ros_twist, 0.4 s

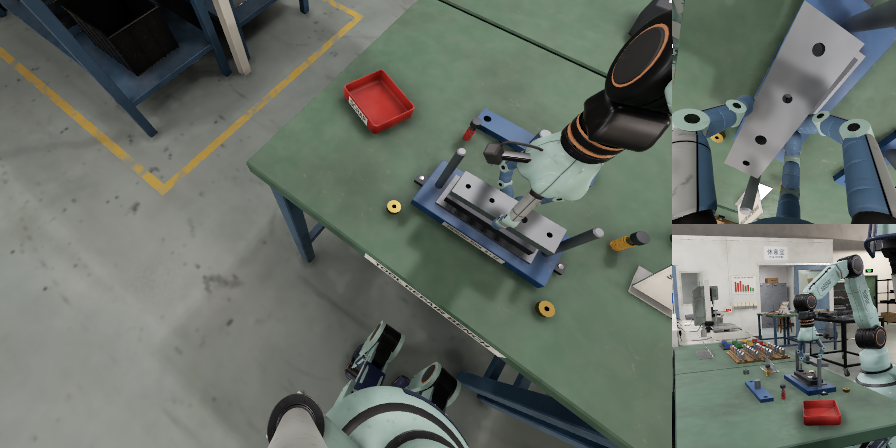R 363 143 103, -8 -1 -100, 100 1 -8, 37, tips 0 -40 147, 10 17 141, -10 17 141. Base. Camera 26 245 534, 28 22 -93, 62 -78 0

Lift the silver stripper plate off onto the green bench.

twist: {linear: {x: -0.196, y: -0.003, z: -0.109}, angular: {x: -0.02, y: 0.09, z: -0.04}}
gripper: {position: 0.022}
thumb: {thumb_x: 0.000, thumb_y: 0.000, thumb_z: 0.000}
index: {index_x: 0.003, index_y: -0.004, index_z: 0.000}
middle: {middle_x: 0.000, middle_y: 0.000, middle_z: 0.000}
cmd_vel: {linear: {x: 0.000, y: 0.000}, angular: {z: 0.000}}
